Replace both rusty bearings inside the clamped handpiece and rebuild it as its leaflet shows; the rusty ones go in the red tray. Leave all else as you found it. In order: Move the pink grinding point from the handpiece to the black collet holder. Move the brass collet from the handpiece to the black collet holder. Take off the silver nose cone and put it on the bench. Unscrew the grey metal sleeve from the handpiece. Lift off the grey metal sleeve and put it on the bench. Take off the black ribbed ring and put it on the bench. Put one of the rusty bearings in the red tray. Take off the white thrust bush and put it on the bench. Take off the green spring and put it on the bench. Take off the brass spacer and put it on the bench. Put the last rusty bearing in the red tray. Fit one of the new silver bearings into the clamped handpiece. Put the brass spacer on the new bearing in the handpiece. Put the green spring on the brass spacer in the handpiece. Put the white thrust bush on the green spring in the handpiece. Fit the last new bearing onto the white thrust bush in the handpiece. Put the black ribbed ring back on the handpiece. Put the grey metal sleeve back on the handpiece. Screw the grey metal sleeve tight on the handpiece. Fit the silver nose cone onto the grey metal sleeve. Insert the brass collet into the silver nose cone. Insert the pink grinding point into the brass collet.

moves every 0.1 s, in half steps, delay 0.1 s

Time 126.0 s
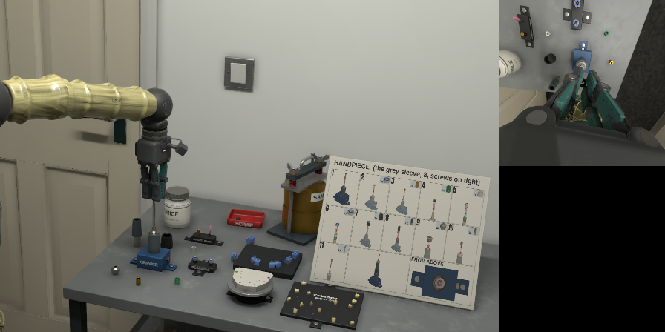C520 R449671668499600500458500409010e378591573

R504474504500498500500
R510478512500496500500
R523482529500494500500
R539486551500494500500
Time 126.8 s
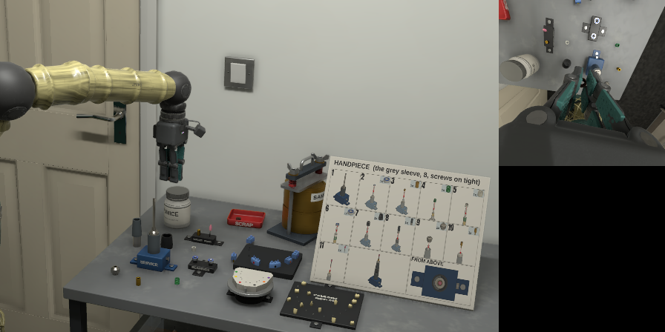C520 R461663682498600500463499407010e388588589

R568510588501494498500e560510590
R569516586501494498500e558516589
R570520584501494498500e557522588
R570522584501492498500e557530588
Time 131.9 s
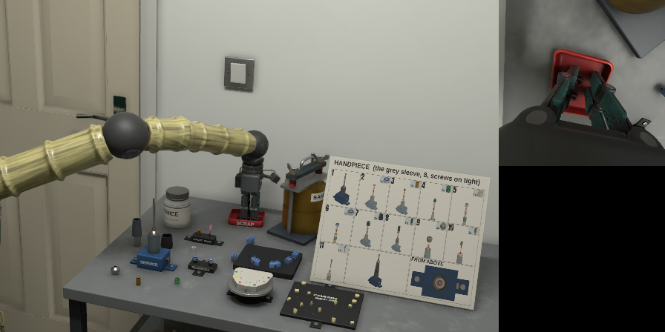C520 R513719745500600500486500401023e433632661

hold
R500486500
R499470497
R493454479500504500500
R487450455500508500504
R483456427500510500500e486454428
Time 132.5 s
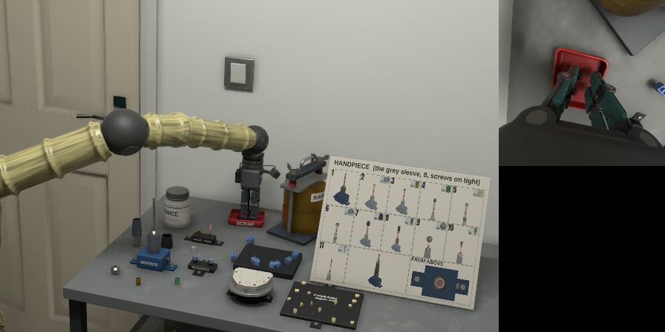C520 R512714743500600500485500401023e431628659

R477466411500510500500e484456411
R475474403499508502500e478456409
R472480399499508502500e477460408
R472484399499508502500e475466407
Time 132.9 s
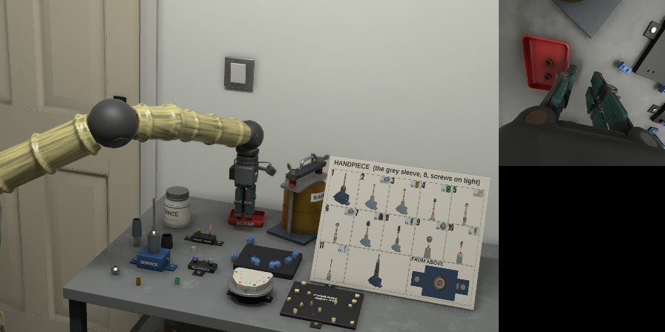C520 R508706725500600500479500402027e428618642

R475490398499508502500e473472411
R475492398499508502500e470474412
R472494399500510500500e468478412
R472496399500510500500e467482414
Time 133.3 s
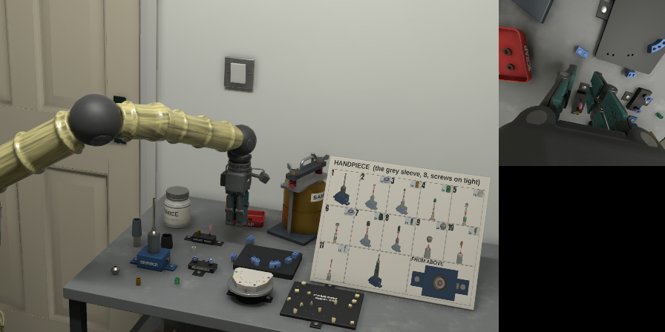C520 R503704704500600500473500404027e422611622

R473498397499508502500e466486416
R474500400499508502500e466490420
R474504404499508502500e464494424
R478506413497508501500e468496435
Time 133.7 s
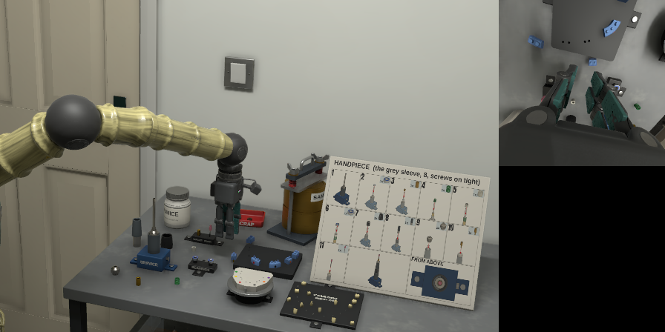C520 R497703682500600501466500406027e414608603

R482510428497508501500e473500446
R485514445500510500500
R490516462500508500500
R495516479
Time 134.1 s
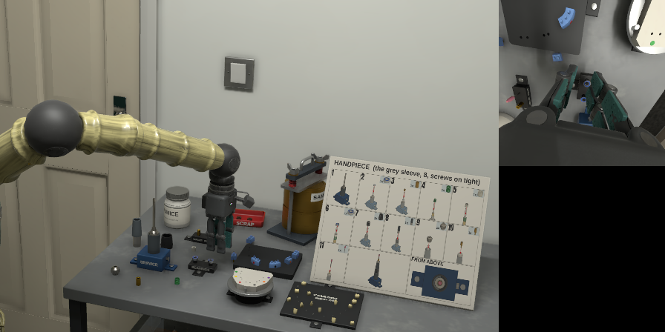C520 R493706666500600500460500408027e408608590

R498518495497502501500
R499512502
hold
hold
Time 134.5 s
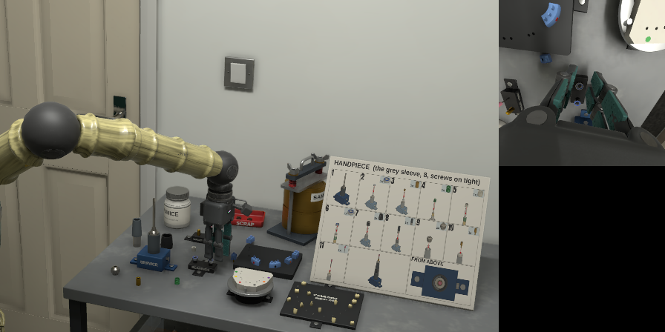C520 R492709663500600500458499409027e408608589

hold
R500510500
R498520499
R498524499
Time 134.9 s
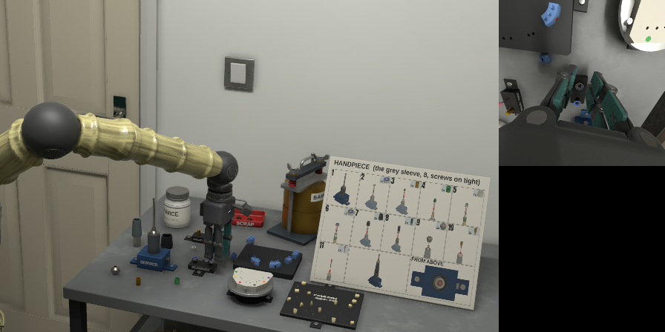C520 R492710663500600499458499409027e408609589

R500518500
R499510502
hold
hold
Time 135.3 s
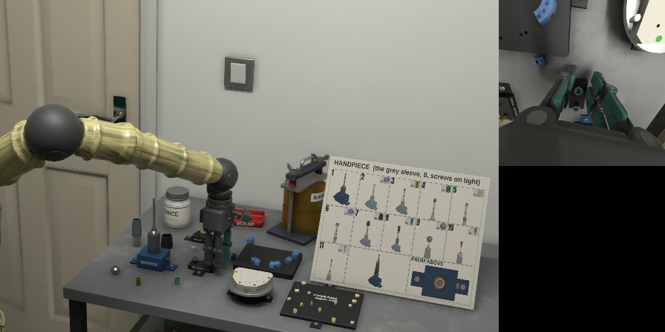C520 R492714663500600499458499409027e409610590

R500500500500500500473
hold
hold
hold
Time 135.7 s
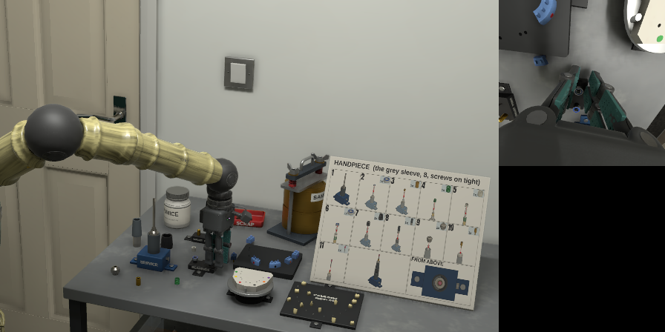C520 R492714663500600499458499409015e409610590

hold
hold
R499482502e496500491
R499462502
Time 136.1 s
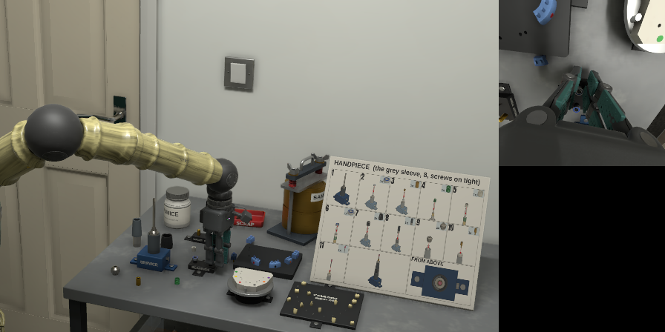C520 R492714663500600499458499409014e409610590

R497440501
R496422500
R493402501500500500500e470470492
R486392502e467470490
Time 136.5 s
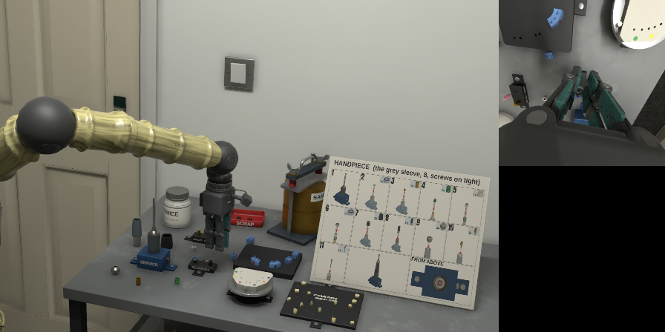C520 R491700663500600500458500409014e405606589

R477390502e462464492
R467392504e459460493
R456398507e456462489
R445404506e451462487
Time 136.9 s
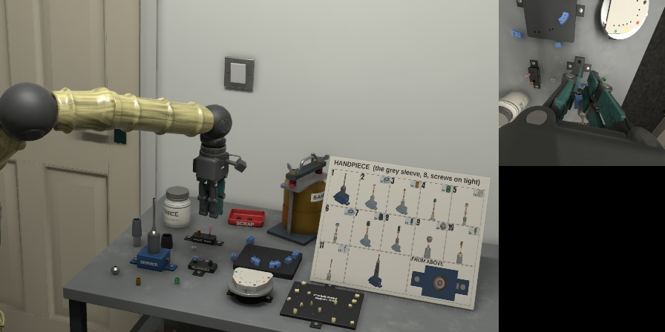C520 R486676663500600500458500409014e397598586

R431416504e445464480
R420426505e443468476
R411446507e442474473
R411466509e447480471
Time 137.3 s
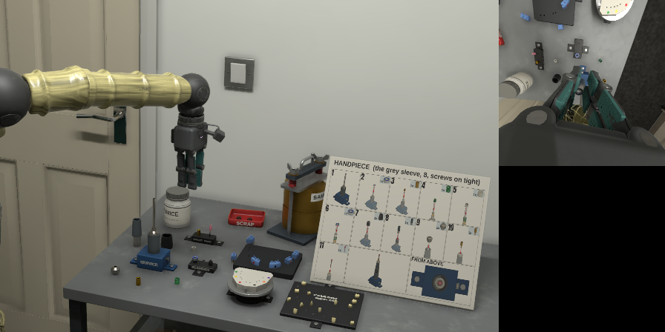C520 R470659664501600500458500409014e386591582

R420490507e458488472
R437508506
R464520505
R487522503
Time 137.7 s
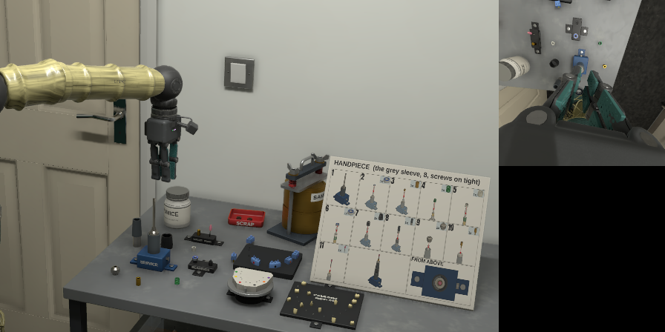C520 R455658665500600500458500409014e376587576

R497516501
hold
hold
hold
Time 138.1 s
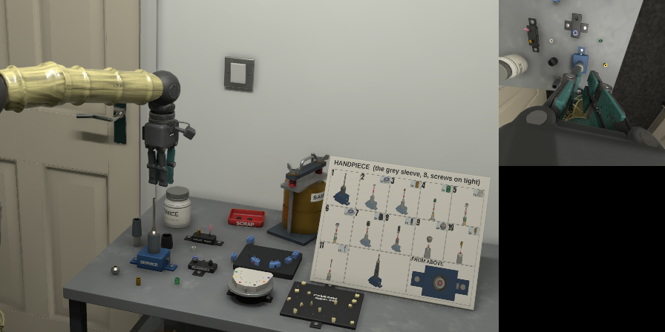C520 R454660665500600500458500409014e376588576

R498516504
R498532504
R498544504e512512495
R499544502e513516491
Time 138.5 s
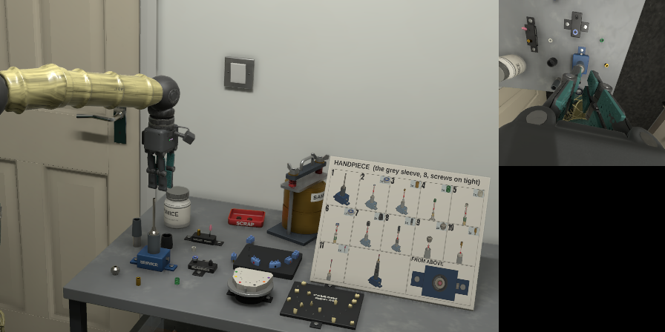C520 R454665666500600500458500409014e376588576

R498534499
R499522502
R499516502
R499512502
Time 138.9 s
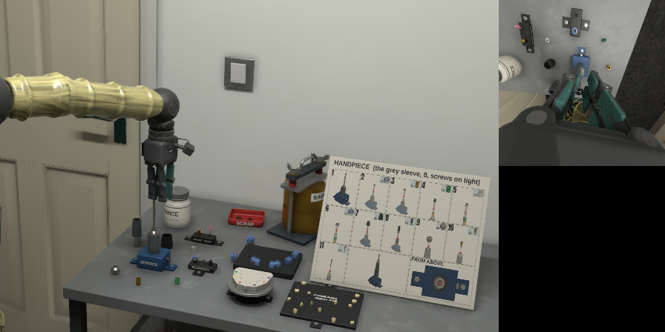C520 R454672666500600500458500409014e379590575

R500508500
hold
hold
R499516502
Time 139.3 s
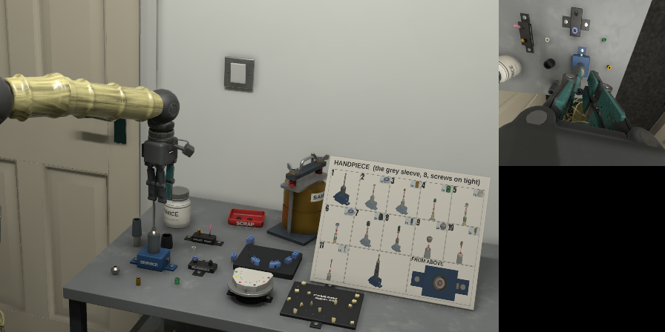C520 R454672666499600500458500409014e379590575

R499520502
R502520501
hold
hold
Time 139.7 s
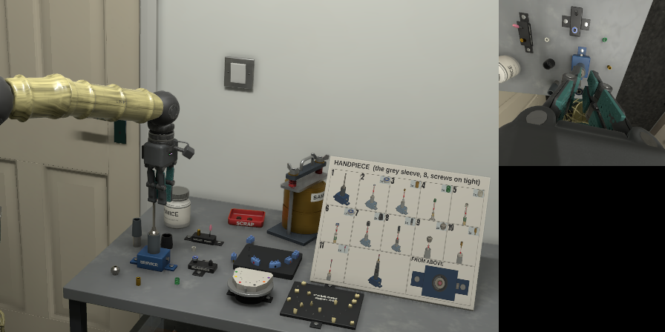C520 R454673666499600500458500409014e379591575

hold
R500526500
R500540500
R500554500e515514496
R500562500e520516496
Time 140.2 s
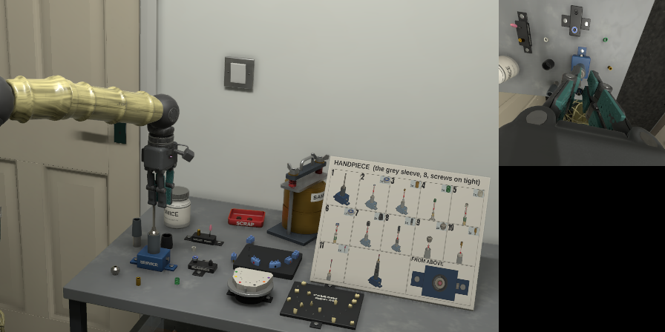C520 R454676666499600500458500409014e380591575

R500566500e519516498
R499564502
R502556501
R500548500
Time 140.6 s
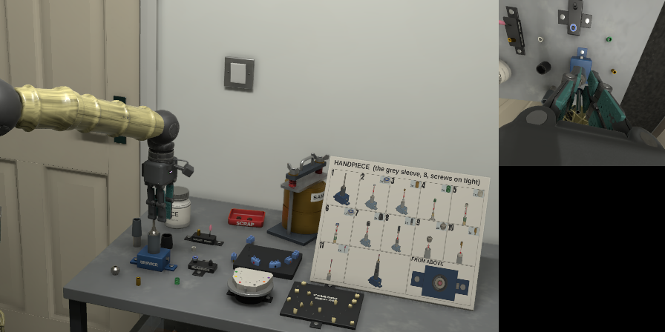C520 R454686666499600500458500409014e384594575

R499538502
R500530500
hold
hold
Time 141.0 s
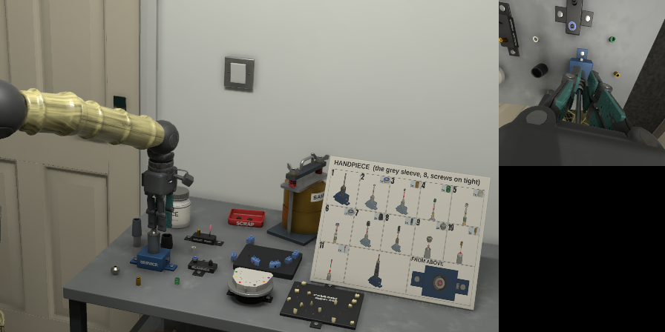C520 R454692666499600500458500409014e385595576

hold
R500516500
R500518500
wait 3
R500512500
R500508500500502500512e504504497
R500506500e504504497
R502504501499500497500
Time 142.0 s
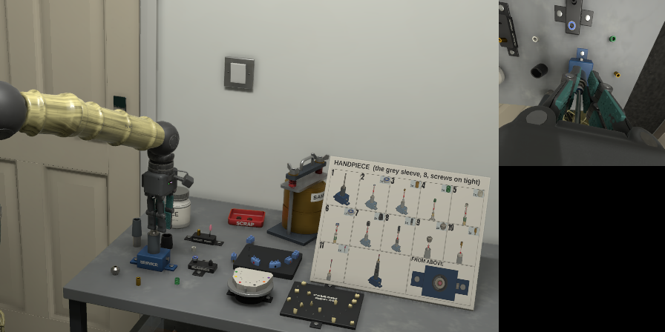C520 R454693666499600500458500409022e385595575

hold
R498494504
R499486502
R500470500
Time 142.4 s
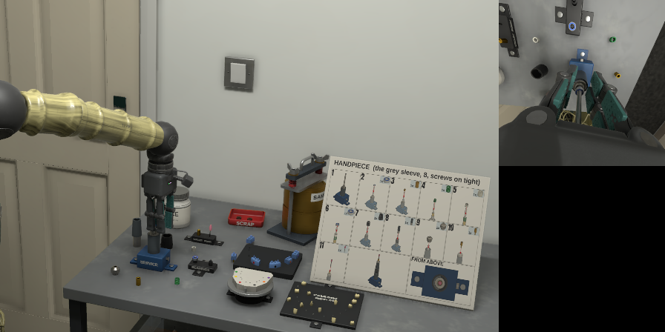C520 R454692666500600500458500409026e385595575

R500454500e487492496
R499442502e484492496
R500440500e483488498
R499438502e482486500
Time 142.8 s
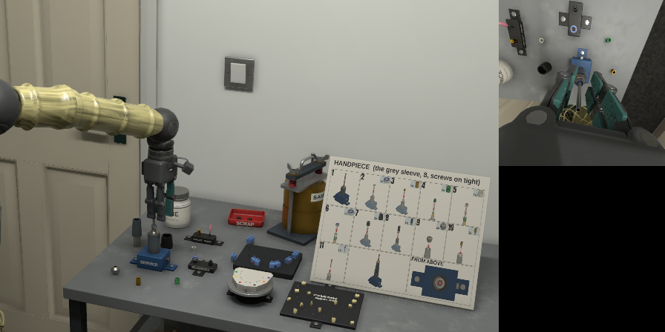C520 R454682666500600500458500409026e382593575

R499438502
R499442497
R495452484
R490466466500500500496
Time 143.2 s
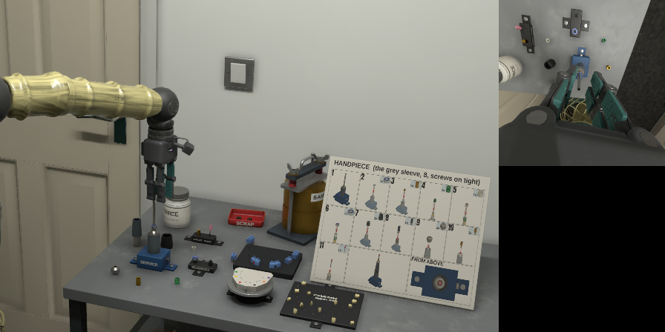C520 R454669665500600500458500409026e378590575

R485484441e469520449
R482502420e465534431
R481528412e464542429
R479552420e470546434
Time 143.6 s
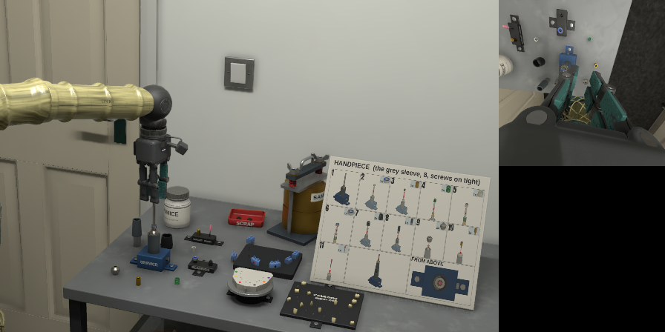C520 R451667651500600501458501409022e371593565

R484576443e486544448
R490590462e504540466
R495600479e515534479
R498602490e523530489
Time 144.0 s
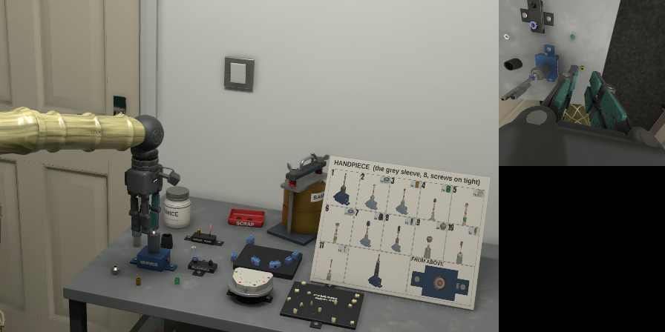C520 R448684640500600500458500409022e368603553

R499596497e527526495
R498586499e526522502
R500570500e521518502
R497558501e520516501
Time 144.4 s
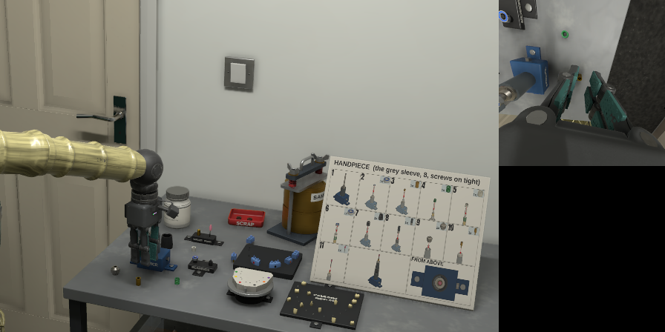C520 R447704639500600500458500409022e373609552

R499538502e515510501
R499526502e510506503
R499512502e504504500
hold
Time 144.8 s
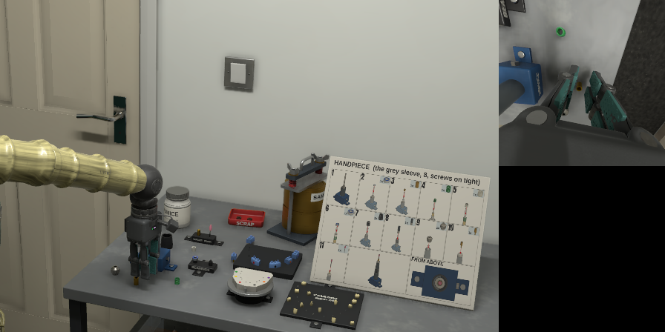C520 R447712639500600500458500409022e376611552

hold
hold
R500486500500500500540
R500474500500500500540
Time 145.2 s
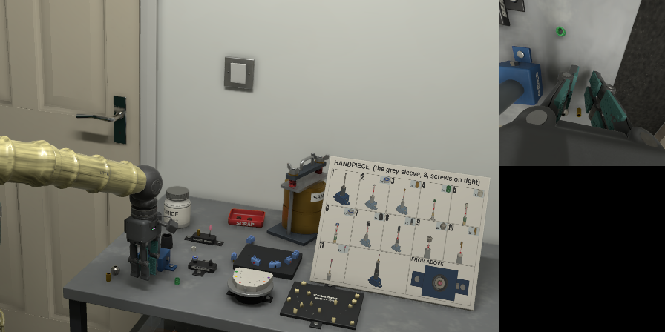C520 R447712639500600500458500409022e377611552

R499462502500500500540
R499460502500500500540
R499466502500500500522e489496499
R500476500e495500497
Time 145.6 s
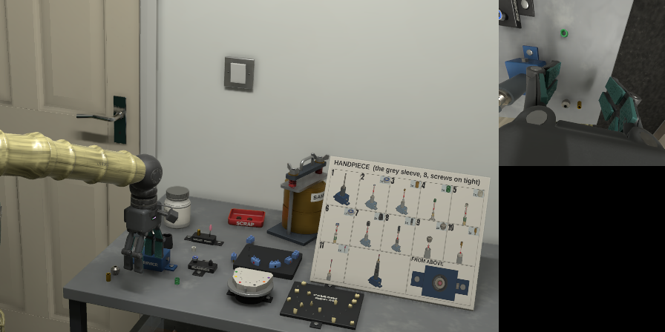C520 R447704639500600500458500409084e374609552

hold
hold
R499500502
hold
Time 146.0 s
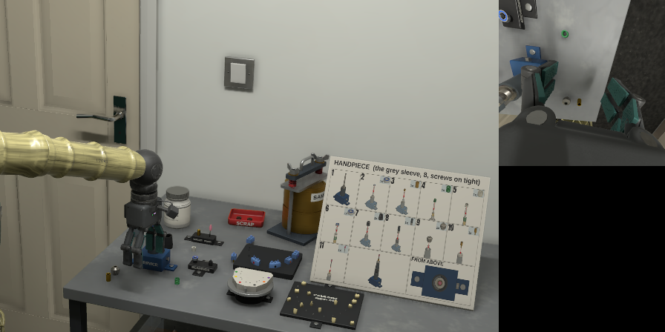C520 R447702639500600500458500409085e373609551

R497500501500502500460
R486500502500516500460
R472500502500528500460
R461502503500534500460e478490496
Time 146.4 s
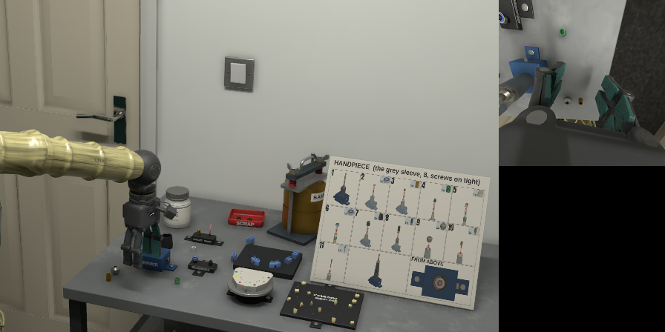C520 R446702639500600500451500413052e372608551

R456504503500536500480e476490495
R454508502499536502500e475488496
R453510504499536502500e477486497
R455512505500536500500e479488498
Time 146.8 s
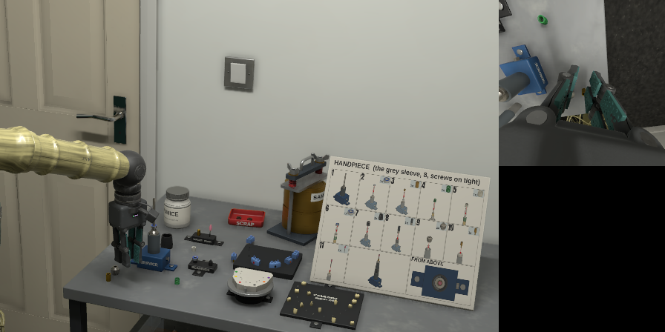C520 R436704639500600500430500429022e367606550

R456514503500534500500e480488499
R462522501500534500500e486488502
R468528502500536500500e492488507
R481526502500536500500e499488511
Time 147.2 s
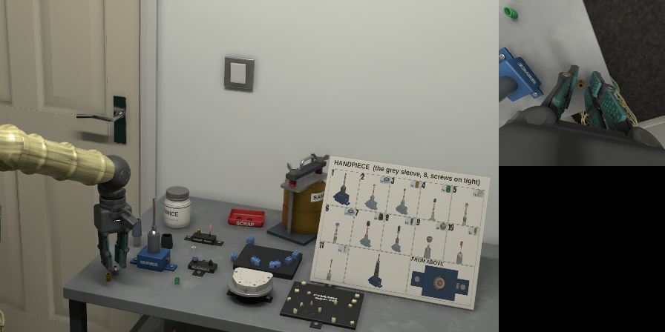C520 R427708640500600500414500449022e363603550

R490520502500532500500e503488513
R497512501499520502500e504490511
hold
hold
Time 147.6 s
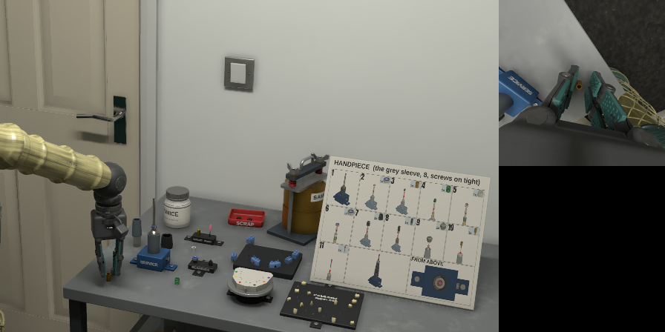C520 R426712640499600500406499467022e363600552

hold
R498514504
R498530504
R498536504
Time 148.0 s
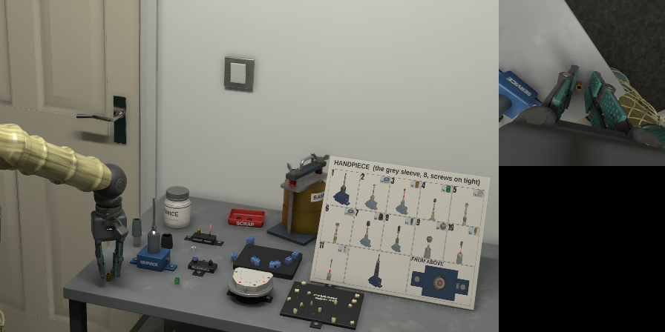C520 R425714640499600500406499467022e364600553

R497528501e513508500
R498514499501500498500e506508496
R500504500e502504496
Re501502498
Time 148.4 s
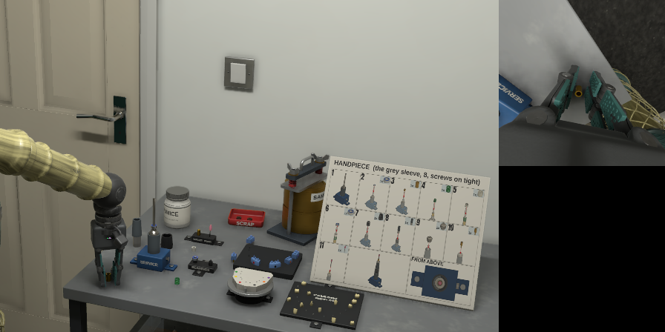C520 R425719640500600500406500467022e366601554

R499500502500500500486
hold
hold
hold
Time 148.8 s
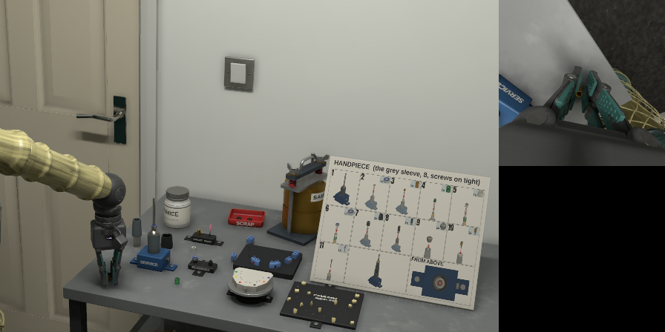C520 R425719640500600500406500467011e367602553

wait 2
R500484500
R502466501500496500500
R501444503500486500500e474496489
R501428503500478500500e470500483
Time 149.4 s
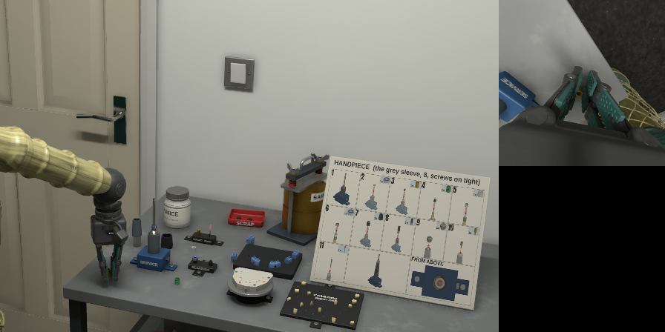C520 R425714640500600500407500464011e365601553

R504412506500476500500e476518472
R506402510500474500500e494548459
R513400513499474502500e514566458
R519400516499474502500e530562470
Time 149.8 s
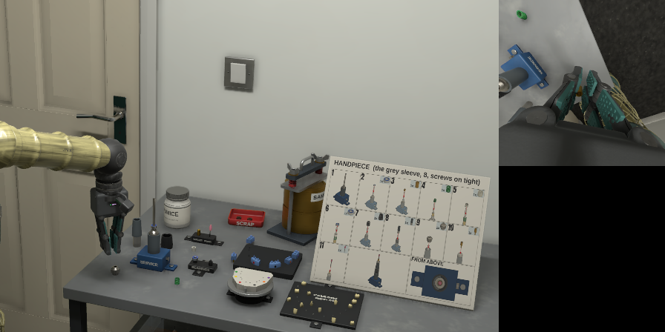C520 R426694642500600500415501448011e360605547

R525402521499476502500e542548487
R529404528500476500500e541520507
R537410534500474500500e536484531
R544418542500474500500e532460547
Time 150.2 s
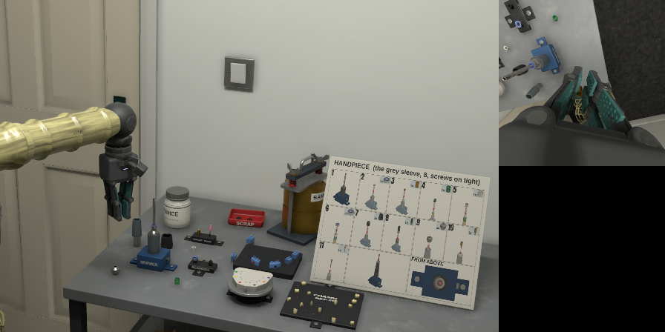C520 R432674646500600500426500433011e367615544

R553428551500474500500e538452559
R560440554500474500500e544456564
R564458556500474500500e548466564
R561478553500474500500e550476561
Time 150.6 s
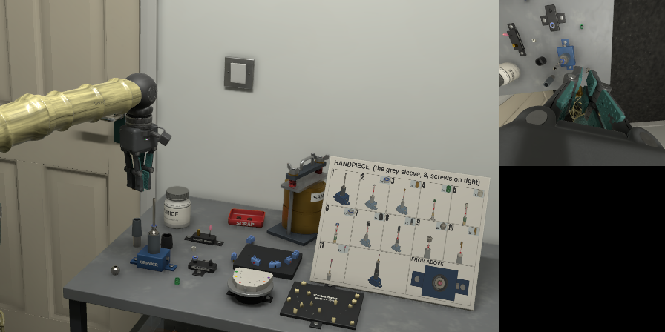C520 R444659656500600500440500420011e375606555

R551498546500474500500e546490547
R539512535501476498500e538500532
R522518520501484498500
R507518508501492498500
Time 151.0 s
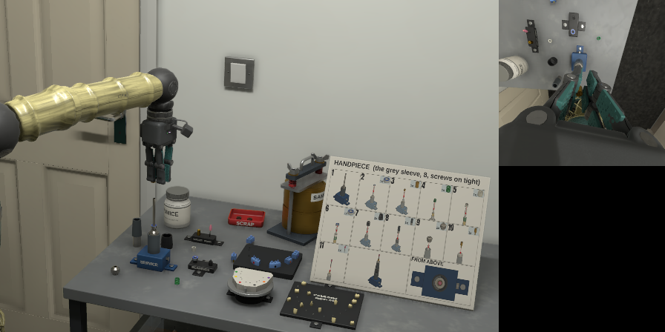C520 R454659665499600500456500410011e384603566

R501512503501496498500
hold
hold
hold
R496512503
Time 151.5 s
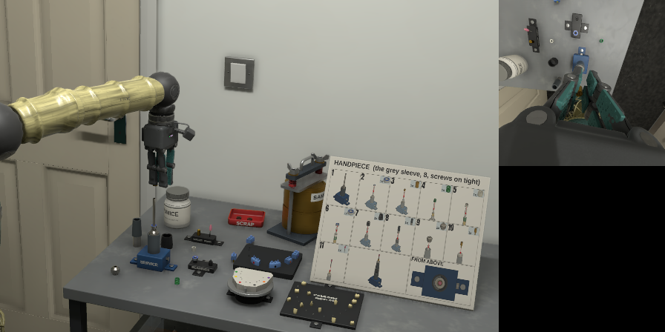C520 R454661665500600500458500409011e386603566

R494526504
R496536503
R499536502e509514496
R500528500e509514496
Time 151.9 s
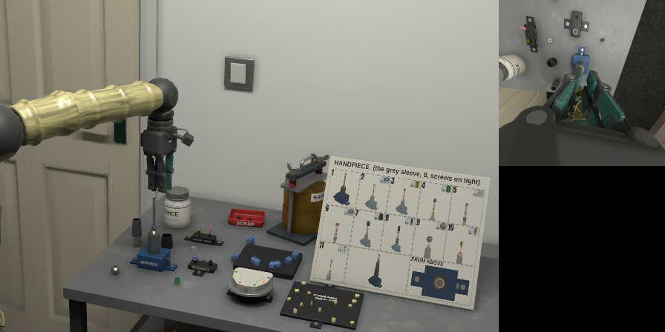C520 R453666666500600500458500409011e386604566

R500518500
R497512501
R497510501
hold
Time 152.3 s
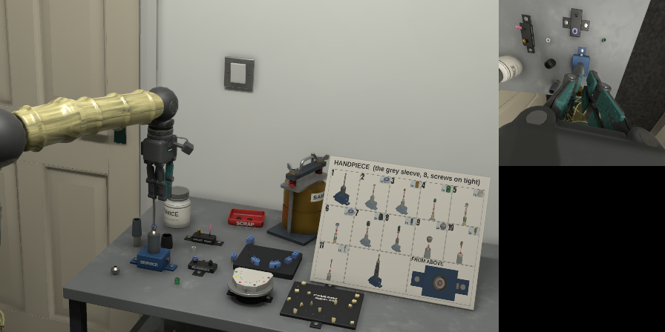C520 R453671666500600500458500409011e387606565

R502502501
hold
R499500502
R497502501
